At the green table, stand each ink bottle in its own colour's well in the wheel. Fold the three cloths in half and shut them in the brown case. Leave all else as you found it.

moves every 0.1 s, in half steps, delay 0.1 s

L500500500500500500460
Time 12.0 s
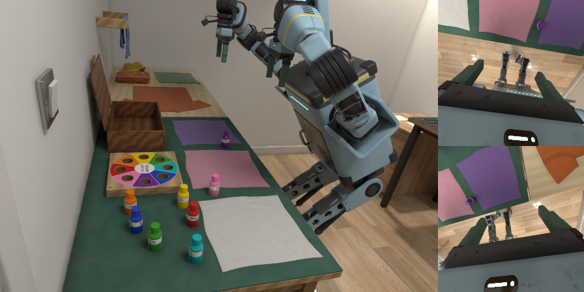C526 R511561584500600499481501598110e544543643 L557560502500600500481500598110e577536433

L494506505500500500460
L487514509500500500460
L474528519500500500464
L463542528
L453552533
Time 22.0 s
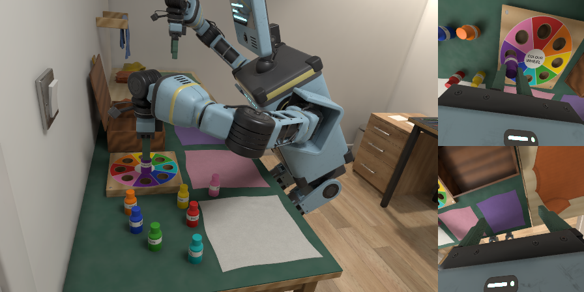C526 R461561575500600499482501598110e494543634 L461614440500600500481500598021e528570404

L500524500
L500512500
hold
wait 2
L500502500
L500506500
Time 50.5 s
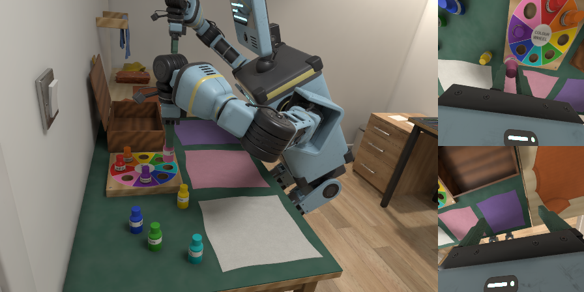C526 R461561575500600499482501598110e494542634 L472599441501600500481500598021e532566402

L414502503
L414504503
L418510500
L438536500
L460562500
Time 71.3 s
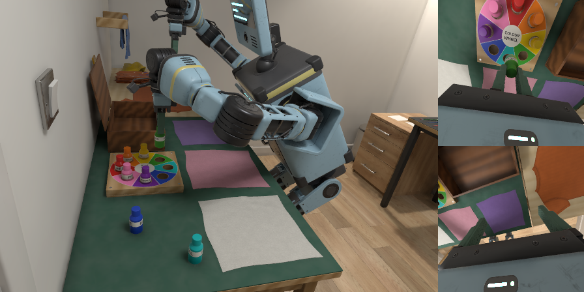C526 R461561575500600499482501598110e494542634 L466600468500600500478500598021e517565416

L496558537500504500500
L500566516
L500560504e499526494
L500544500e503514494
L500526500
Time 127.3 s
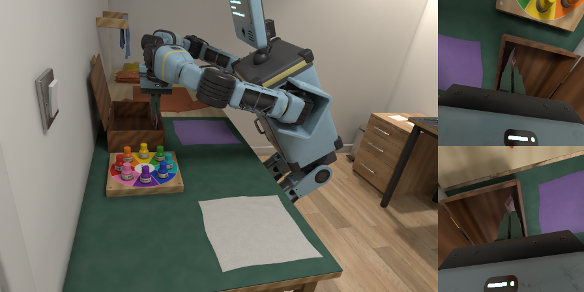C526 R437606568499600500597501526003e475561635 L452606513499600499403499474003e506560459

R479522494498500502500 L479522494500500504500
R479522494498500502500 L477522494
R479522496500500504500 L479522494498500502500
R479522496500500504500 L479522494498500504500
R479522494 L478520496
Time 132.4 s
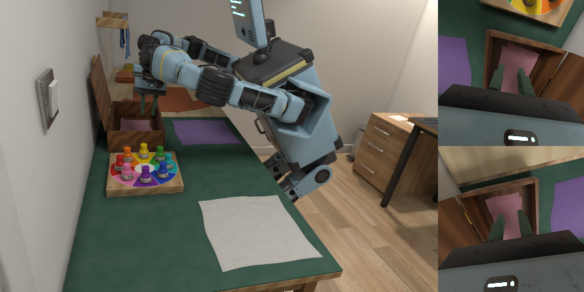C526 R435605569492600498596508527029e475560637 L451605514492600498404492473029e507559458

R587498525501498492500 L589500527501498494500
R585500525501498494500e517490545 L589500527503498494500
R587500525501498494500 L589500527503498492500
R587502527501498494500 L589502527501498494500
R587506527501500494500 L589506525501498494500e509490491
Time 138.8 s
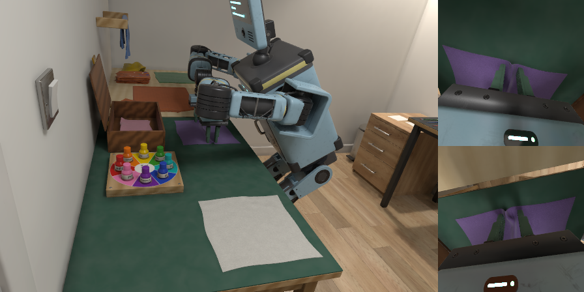C526 R492638586500600500596500530026e482574662 L509638532499600500405499470025e506569456

R500506500500500500497
L500506498500500500497
R500506500500500498497
L502504500500500498497
R500504500500500500497
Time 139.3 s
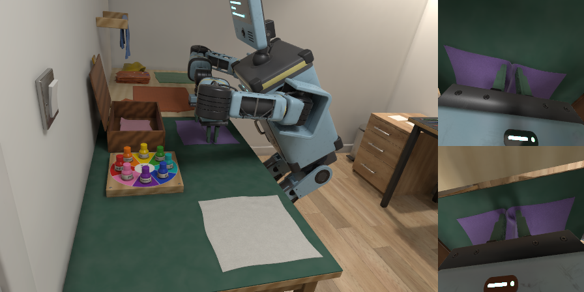C526 R492638586500600500596500530021e482574662 L509638532500600500405500470018e506569456

L500506500500500500497
R500506500500500500497
L502504500500500500497
R500506500500500500497
L500506498500500498497
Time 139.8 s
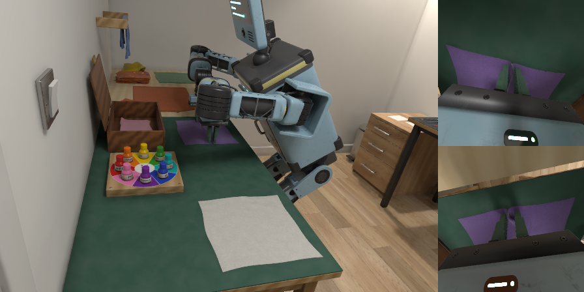C526 R492638586500600501596500530015e482574661 L509638532499600500405499470013e506569456

R500504500500500498497
L500504498500500500497
R500506500498500500497
L502506500500500500497
R500506502500500500500
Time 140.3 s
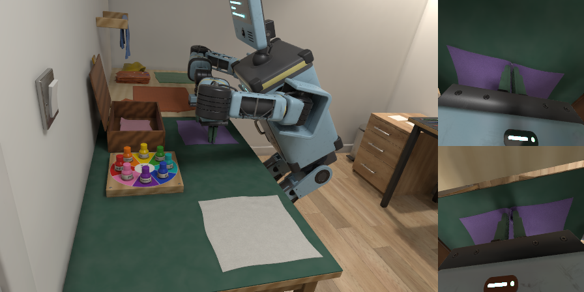C526 R492638586500600500596501530011e483574662 L509638532499600500405499470003e506569456

hold
hold
L500504500
R500504500 L500504500500502498508
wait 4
R500504502500500500497 L502504500500500500504
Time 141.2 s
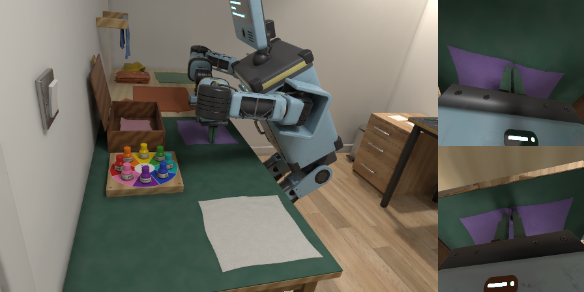C526 R492638586500600500596500530011e483574662 L509638532500600500404500471003e506569456

R500504502500500500497
R500504500500500500497
hold
hold
hold
R500504502500500498497
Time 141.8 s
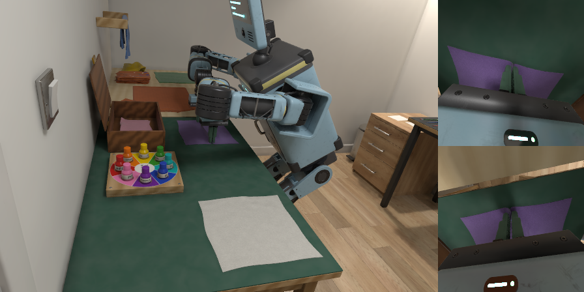C526 R492638586500600500596500530006e483574662 L509638532499600500404499471003e506569456

R500504502500500498504
R500504502500500500504
hold
hold
R500496502 L500498500
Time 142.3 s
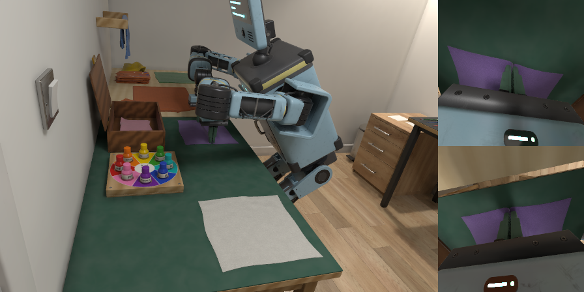C526 R492638586500600500595500530003e483574662 L509638532499600500404499471003e506569456

R500488502 L500488500
R500472502 L500472498
R500460500 L502458498
R500452500 L502452498
R500448502e506466499 L500450500e510462495
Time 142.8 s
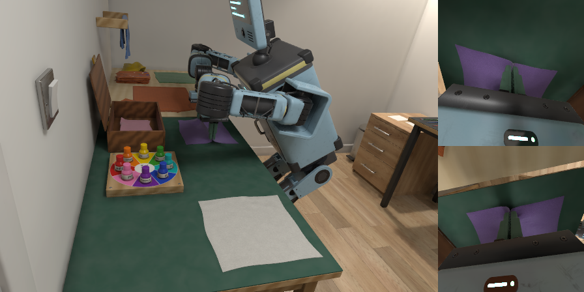C526 R493631586500600499595500530003e484570662 L509631532500600500404500471003e507565455

R498446500e506466501 L498448500
R498448500e506470501 L500448500
R500450500e506474499 L500450500
R500448502e508474499 L500450498
R498446502e508474501 L500446498
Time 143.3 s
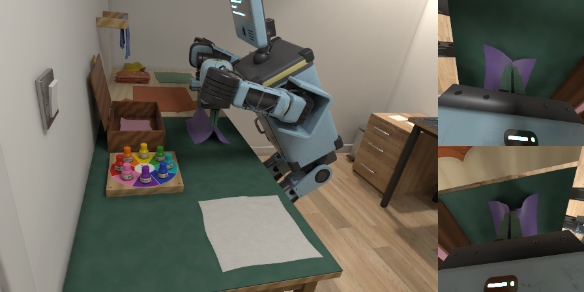C526 R493617586500600499595500530003e485562663 L509616532500600500404500471003e510556455

R500448500e508472499 L500448500500498500500
R500450500 L500450500
R498448500 L500450498
R498454502502500500500 L500454498
R500462500 L500462500
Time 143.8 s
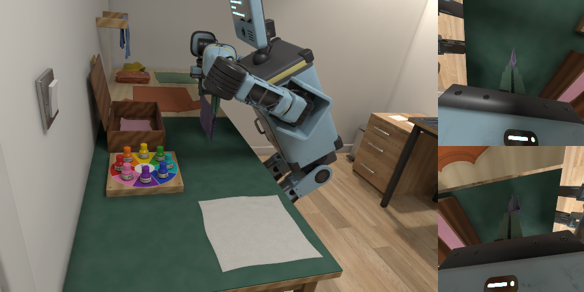C526 R492602586500600499595500530003e487555663 L509602532500600501405500470003e513549454

R500474500 L500474500
R498484500 L500484500
hold
hold
R500500502 L498500498
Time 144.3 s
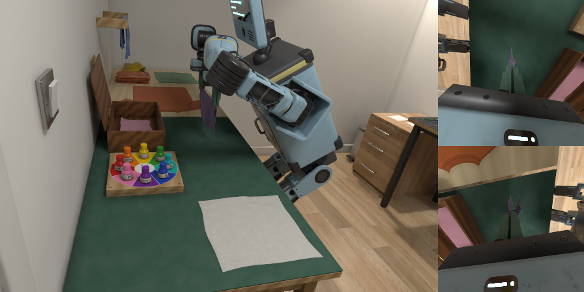C526 R492597586500600500595500530003e488553662 L509597532500600500405500470003e514547455

hold
hold
R494496497 L494498497
R483492494500502500500 L485492493
R471486491 L471486489
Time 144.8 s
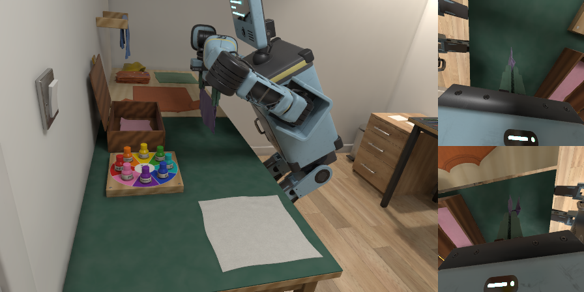C526 R491596586500600500595500530003e487553661 L508596531500600500405500470003e514547454

R460480486e494488483 L458480484500502500500
R452476483500502500500 L450476481
R446474481 L444472480498502500500
R446472479 L442472480
R446472479502502500500 L444472480500502502500
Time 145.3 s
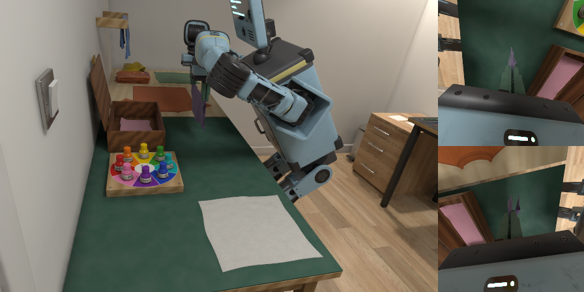C526 R479590581501600500596499528003e485551655 L495590527501600500404501472003e514548453

R446474479 L444474480500502502500e502494502
R446474481500502502500 L442474480
R442476482 L440476480498502500500
R440480482e490488465 L440480482
R440488480500502500500e490490465 L438486482
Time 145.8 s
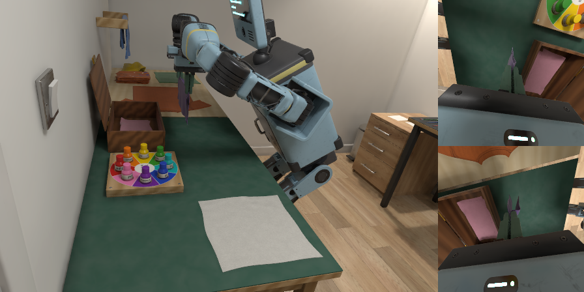C526 R464583576501600500596499527003e482549646 L479583521501600500404501473003e513548455

R438492482 L436492481500500502500
R436498482 L436498482
R436504484 L436504484
R444520486 L442520486
R453538489 L452538487
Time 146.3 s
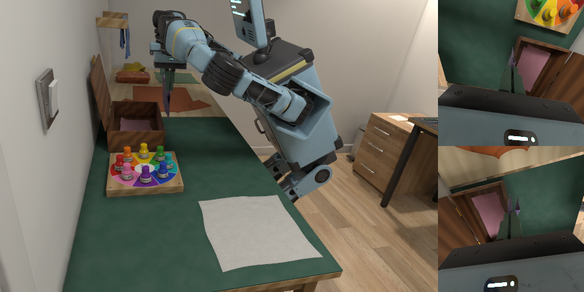C526 R447582571501600500597499526003e478550636 L462582516501600500404501473003e509550460

R469552491 L469552491
R485560495 L486560497
R496558500 L498558498
R500550502 L502550500
R502538500 L502536500e499510494
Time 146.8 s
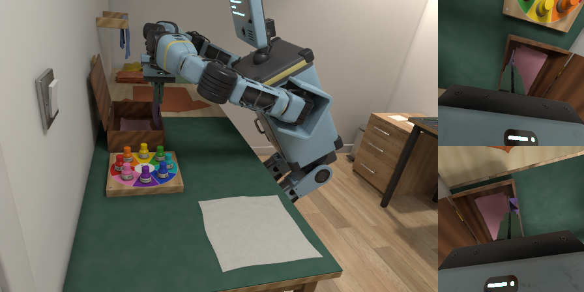C526 R441597569501600500597499526003e476557636 L456597514500600500404500473003e507558458

R502524500 L500524500
R500510500e502498504 L500512500
hold
hold
hold
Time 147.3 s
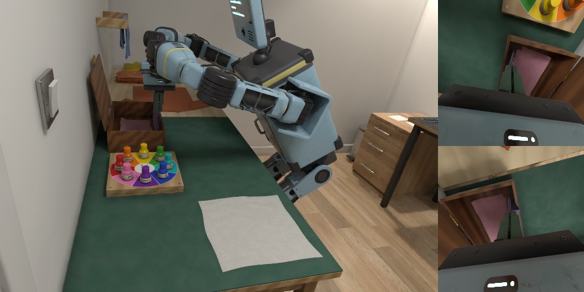C526 R441601569501600500597500526003e476558636 L456601514500600500404500473003e507559458

R500502500
R498504500 L498504498
R494508499 L494508499
R490514497500500502500 L490514497
R486520497 L485518495498500502500
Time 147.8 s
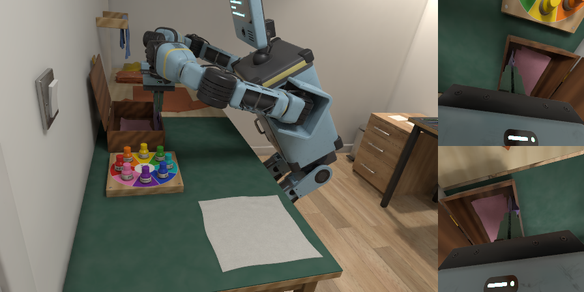C526 R440602569501600500597500526003e475559636 L455602514500600500404500473003e507560458

R483522496500500502500 L483522496
R481522496498500502500 L481522496500500502500
R479522496498500504500 L479522494500500504500
R479522496 L479522494
R481522494 L479524494498500502500
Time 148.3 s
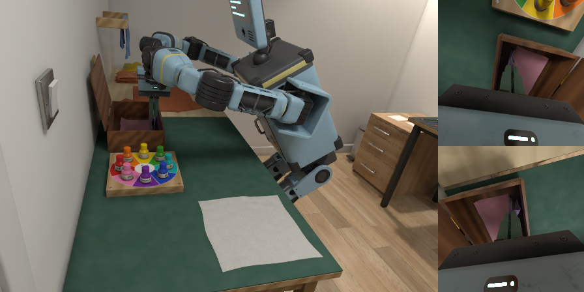C526 R435608568498600499597502526003e474562634 L450608513498600500404498473003e506563459

R479522494498500502500 L479522494498502504500
R479522494498500504500 L481522496
R479522494500500504500 L481522496498500502500
R479522496500500504500 L479522494498500504500
R479522496 L477520494
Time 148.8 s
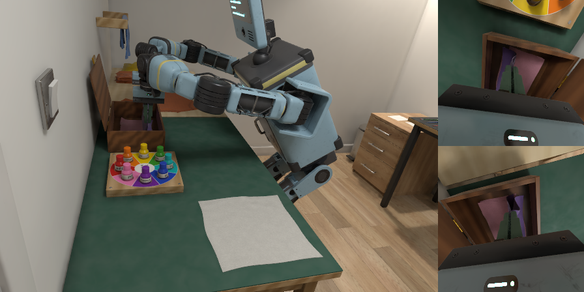C526 R430615566496600499596504526003e473566631 L445615511496600499404495474003e504566460

R479522494498500504500 L479520494500500504500
R479522494 L479522496
R479520494498500504500 L479522494498500504500
R479520494 L479522494
R479522496498500504500 L479520494498500504500
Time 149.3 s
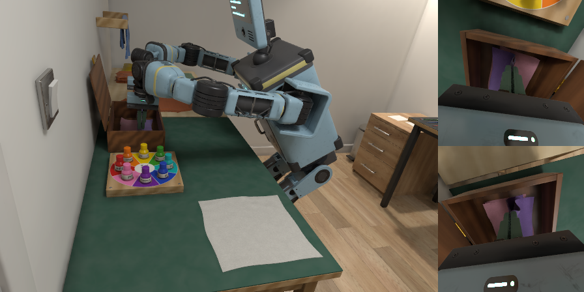C526 R424621564493600498596508526003e472569628 L439620509492600498404492474003e503569462

R479522494 L479522496
R477520494500500504500 L477522494498500504500
R477520494500500504500 L477520494
R479520494498500504500 L477518494500500504500
R479520494498500504500 L477520494498500504500
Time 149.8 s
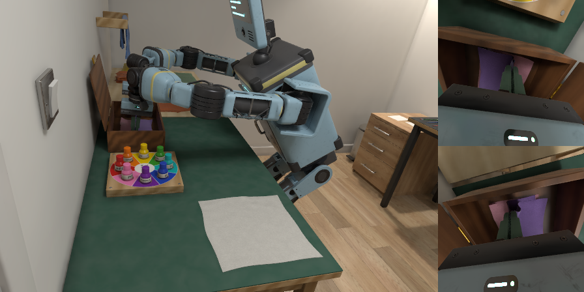C526 R418626563490599497596511526003e471572624 L433626508490599497404489474003e501573465

R477520494498500504500 L477520494498500504500
R477520494498500504500 L477520494498500504500
R479518496498500504500 L481518494498500504500
R483514496500500504500 L483514496500500504500
R488510497 L488508497500500504500
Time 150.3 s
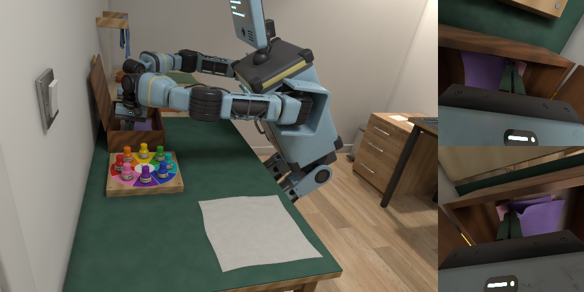C526 R412632561486599496595514526003e471575620 L427631506486599496405485474003e500575467

R492506499 L494506499
hold
hold
hold
R498500498498500502513 L496500498500500500513
R494500499498500504500 L492500497498500502500
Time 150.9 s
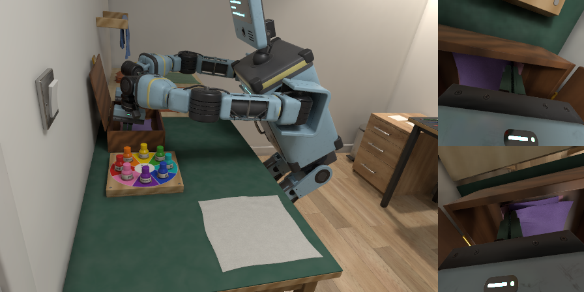C526 R411633561485599496595515526003e471576620 L426632506485599496405484474003e500576468

R490500497498500504500 L490500497498500504500
R488500497499500506500 L488500497499500506500
R487500495499500506500 L488502497499500506500
R486500497499500506500 L488500497499500506500
R486500497499500506500 L488500497499500508500
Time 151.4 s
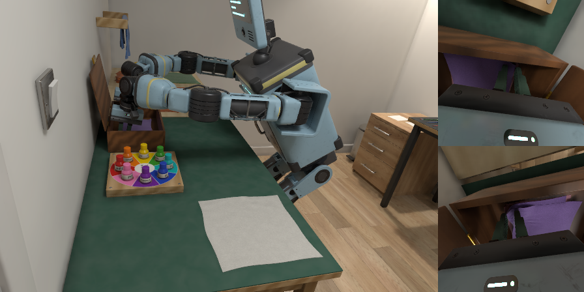C526 R408633560480598495594520526016e471576619 L423633505481598495405480474016e500576468

R488500497499500506500 L488500497499500506500
R492500497498500504500 L490500497498500504500
R494500499 L494500499
R498500500498500502500 L498500498500500502500
R500500500
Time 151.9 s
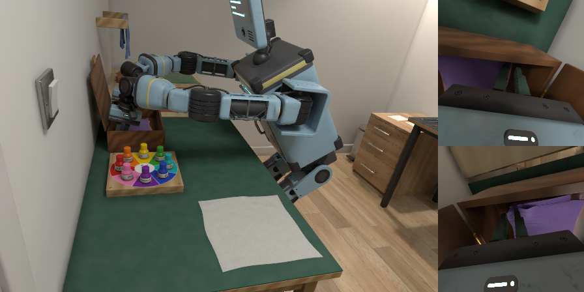C526 R405633559477597494594524525016e471576619 L420633504476597494406475475016e500576468

hold
hold
R502486500502500498500 L502486502500500498500
R504468500502500496500 L504468502500500496500
R506446501501500494500 L506446501501500494500
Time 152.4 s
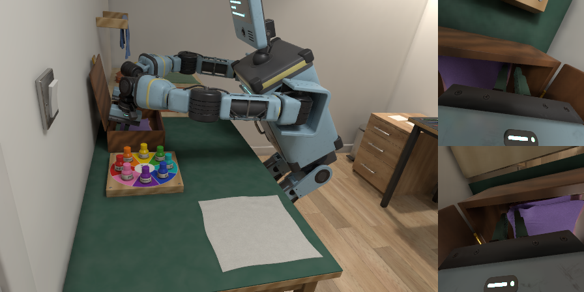C526 R406631560477597494594524525016e471575619 L421630504477597494406476475016e500574468

R510430503503500492500 L510430503503500492500
R512416503503500490500 L512416503503500490500
R521414504503500490500 L521414504503500490500
R543432506503500490500 L545430505503498490500
R567452507503500490500e508464537 L569452505501498490500e522464460
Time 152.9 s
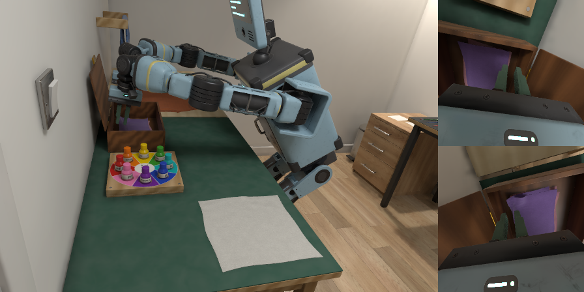C526 R410610560485599496595515526016e472565617 L425610505485599497405485474016e501564469

R585474507503500492500 L585476507501500490500
R593492508501500492500 L595494508501500492500
R593502508501500492500 L597502508503498492500
R593502508501498492500 L595504506503498492500
R595500508501498492500 L597502508503500492500
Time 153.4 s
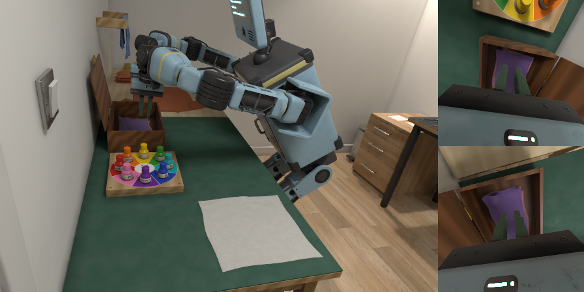C526 R434605563492600498596508527016e474561632 L449605508492600498404492473016e509561454

R595502508501500492500 L597502508501500492500
R595502506501500494500e509490529 L597502508501498492500
R595504504501500494500e508490523 L597506508503498494500
R593508504501500494500e508492521 L595510506503500494500
R593514504501500494500 L595514504501500494500e525500469
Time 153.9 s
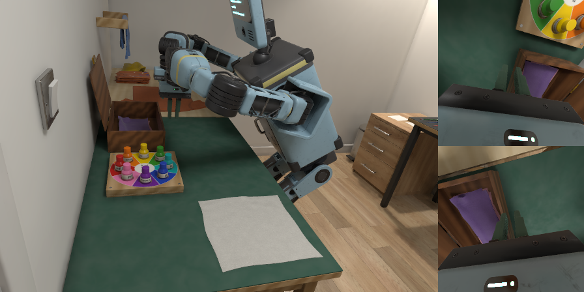C526 R460606565498600499596502527016e477558641 L475606510497600500404497472016e516561443

R593518502 L593518502e525498471
R590522499 L593522501e523504473
R580522498500500498500 L580522500e520504478
R566520499 L566522499e516506480
R546514499 L546516499e511504487
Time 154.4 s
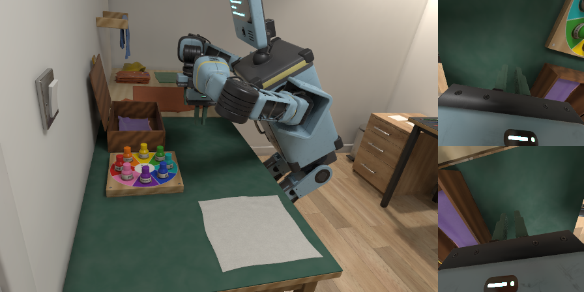C526 R483611566499600500596501527016e477558642 L499611511499600500404499472016e522561437

R528510499 L528510499e507502491
R514506499 L514506501
R504502500 L504502500500500498500
hold
hold
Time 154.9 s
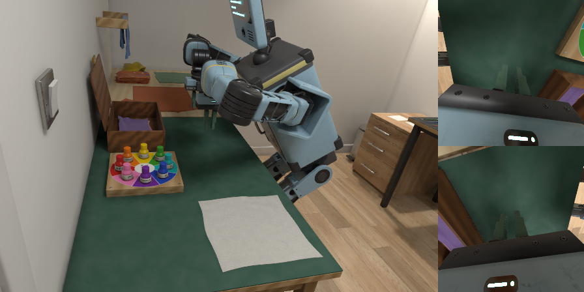C526 R489613566500600500596500527016e477558641 L504613511500600500404500472016e523562436

hold
B500502500
B499504500
B499507500
B499511500
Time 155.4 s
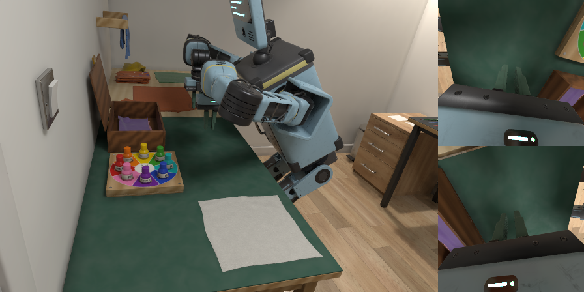C526 R489613564500600500596500527016e477558640 L505613509500600500404500472016e524562434

B498514500
B497517500
B497520500
B497522500
B497524500
